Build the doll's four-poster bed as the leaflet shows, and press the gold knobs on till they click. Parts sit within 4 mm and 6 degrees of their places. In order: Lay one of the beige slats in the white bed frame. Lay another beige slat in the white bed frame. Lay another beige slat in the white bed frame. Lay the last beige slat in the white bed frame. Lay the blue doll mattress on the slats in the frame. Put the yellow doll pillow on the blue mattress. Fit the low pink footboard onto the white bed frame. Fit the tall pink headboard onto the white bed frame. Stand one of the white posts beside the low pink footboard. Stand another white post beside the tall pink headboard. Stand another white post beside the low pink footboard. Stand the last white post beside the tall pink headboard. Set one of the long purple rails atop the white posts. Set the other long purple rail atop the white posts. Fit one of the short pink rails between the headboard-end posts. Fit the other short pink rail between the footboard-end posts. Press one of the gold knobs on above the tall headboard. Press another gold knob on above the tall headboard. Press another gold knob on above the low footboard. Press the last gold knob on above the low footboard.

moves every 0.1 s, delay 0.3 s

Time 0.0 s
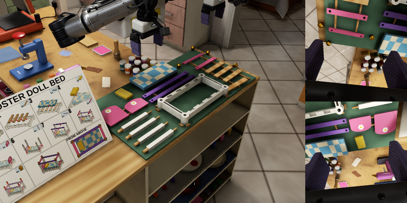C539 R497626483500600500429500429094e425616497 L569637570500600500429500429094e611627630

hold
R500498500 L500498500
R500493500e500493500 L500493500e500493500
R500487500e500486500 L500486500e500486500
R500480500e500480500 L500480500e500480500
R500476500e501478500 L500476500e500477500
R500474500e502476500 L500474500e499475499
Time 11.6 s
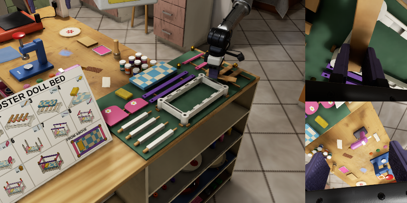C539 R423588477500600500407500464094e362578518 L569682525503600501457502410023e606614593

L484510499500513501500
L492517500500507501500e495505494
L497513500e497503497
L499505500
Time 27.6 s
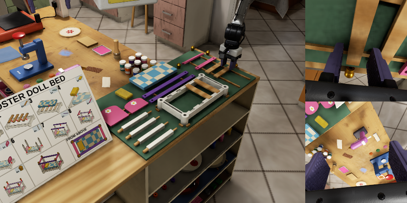C539 R423588477500600500407500464094e362578518 L595696565500600500429500571039e617609633

hold
L501500500500500500461
hold
hold
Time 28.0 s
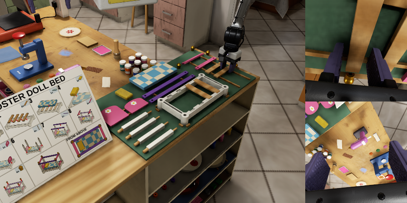C539 R423588477500600500407500464094e362578518 L595699565500600500429500571039e617610631

hold
hold
hold
hold
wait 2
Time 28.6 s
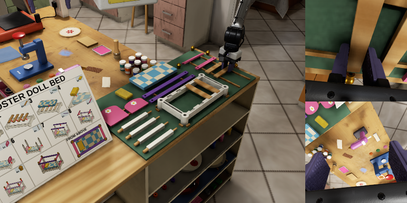C539 R423588477500600500407500464094e362578518 L595699565500600500429500571024e617610631

hold
L499485499
L497471497500499500500
L493468492500494500500
L487475487501487500500
L480484480501483500500
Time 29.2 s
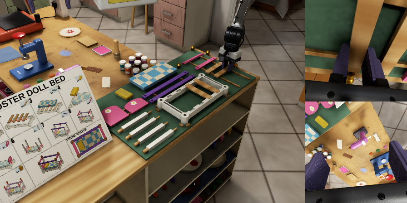C539 R423588476500600500407500464094e362578518 L595697565500600500429500571023e617609632

L476492476500481500500
L475497474500481500500
L474498473500481500500e495503467
L474498473500481500500e493504466
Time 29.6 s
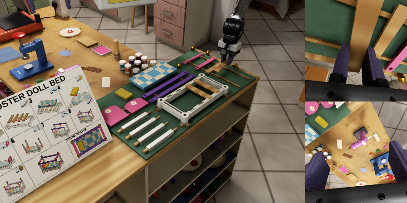C539 R423588477500600500407500464094e362578518 L590686560500600500419500559023e617607629

L474498473499480500500e492503467
L473499473499480501500e490506467
L473499472500481500500
L473498473500481500500
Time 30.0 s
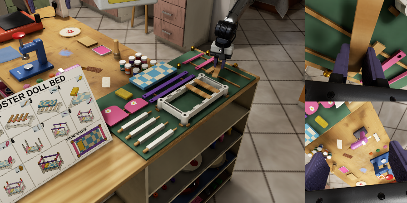C539 R423588476500600500407500464094e362578518 L579685549501600501406500534023e615609615

L473498473500481500500
L473498473500480500500
L474498473500480500500
L474498473499481500500
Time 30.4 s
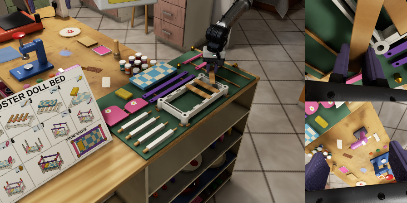C539 R423588476500600500407500464094e362578518 L568684537500600500400500506023e611611601

L473499473499481500500e481503470
L473499473500481500500
L474498472500480500500
L474498473500480500500
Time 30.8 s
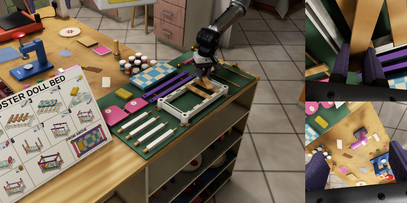C539 R423588476500600500407500464094e362578518 L557684526500600501403500478023e604614589

L473498473499481500500
L474499473499481500500
L476501475499482500500
L483509483500487500500e481505484
